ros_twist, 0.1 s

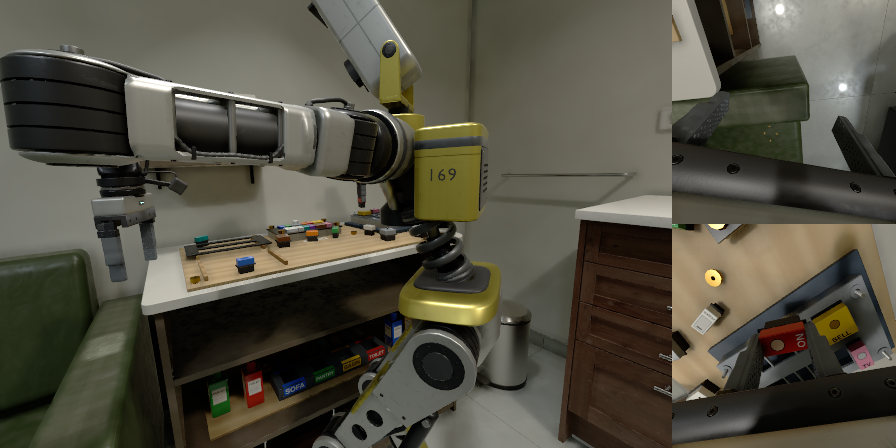R 401 -563 944, 0 0 -100, 67 -74 0, 43. L 403 364 927, 0 0 -100, -65 76 0, 110. Base. Camera -172 624 1075, 50 -84 -18, -86 -51 -4

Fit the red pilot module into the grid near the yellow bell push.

right_twist: {linear: {x: -0.007, y: -0.067, z: 0.005}, angular: {x: 0.01, y: 0.00, z: -1.56}}
right_gripper: {position: 0.033}
left_twist: {linear: {x: 0.000, y: 0.000, z: 0.000}, angular: {x: 0.00, y: 0.00, z: 0.00}}
left_gripper: {position: 0.110}
cmd_vel: {linear: {x: 0.000, y: 0.000}, angular: {z: 0.00}}
